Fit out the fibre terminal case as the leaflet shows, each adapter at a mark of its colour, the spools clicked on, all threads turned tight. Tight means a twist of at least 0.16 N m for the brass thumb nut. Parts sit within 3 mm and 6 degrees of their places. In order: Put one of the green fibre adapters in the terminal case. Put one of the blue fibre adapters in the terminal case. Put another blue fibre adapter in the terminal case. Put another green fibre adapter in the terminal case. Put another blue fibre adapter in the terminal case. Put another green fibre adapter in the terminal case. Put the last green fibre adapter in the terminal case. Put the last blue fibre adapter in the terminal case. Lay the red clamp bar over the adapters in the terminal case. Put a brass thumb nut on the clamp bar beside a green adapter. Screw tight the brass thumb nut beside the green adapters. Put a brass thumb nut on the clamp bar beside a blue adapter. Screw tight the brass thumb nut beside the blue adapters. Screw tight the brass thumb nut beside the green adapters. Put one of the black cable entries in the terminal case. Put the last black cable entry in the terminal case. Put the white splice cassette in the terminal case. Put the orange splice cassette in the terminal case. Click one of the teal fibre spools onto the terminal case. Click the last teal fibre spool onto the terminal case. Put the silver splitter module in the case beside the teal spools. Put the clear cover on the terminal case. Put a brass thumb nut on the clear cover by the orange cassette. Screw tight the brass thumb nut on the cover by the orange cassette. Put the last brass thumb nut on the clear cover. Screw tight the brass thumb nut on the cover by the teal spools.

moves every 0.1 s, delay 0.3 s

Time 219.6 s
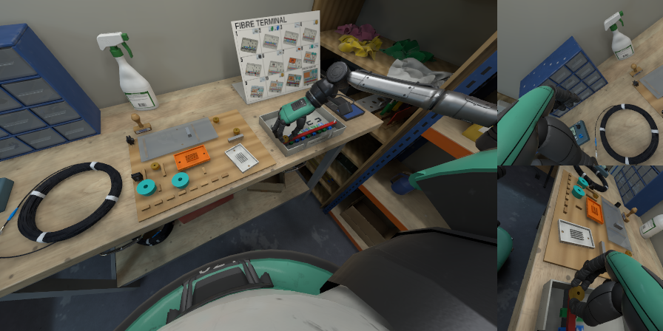C555 R532601351501600500400501496016t515533624i524562625m506565625r490540563l479539557e609539293 L382515278500600500548500412096t515512623i521394624m504394625r487393622l472396602e375524198 E482552

R499500499500540500500t500503499i499498499m500498499l500500498
R499500499499541500500t500502499m500499499r500501499l500501499
R500500500499544500500t501501500i499499500m500499500l500501500
R500500501500547499500r500501501l500500501
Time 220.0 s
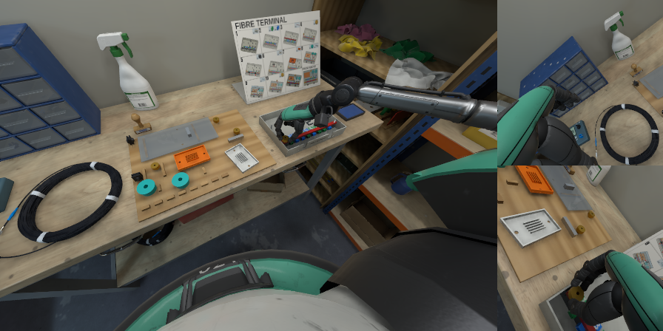C555 R532601351501600500418501558017t515532624i524562626m506565625r490540560l479539555e615536285 L382515278500600500548500412096t515512623i521394624m504394625r487393622l472396602e375524198 E482552

R500500501501536499500t501501500i500499500m500499500
Rt499500500i500500499m500500499r500499500l500499500
R501499500500492500500t499499500i500501500m500501500r500499499l500500499
R501499499499470500500t499499500i500502500m500502500
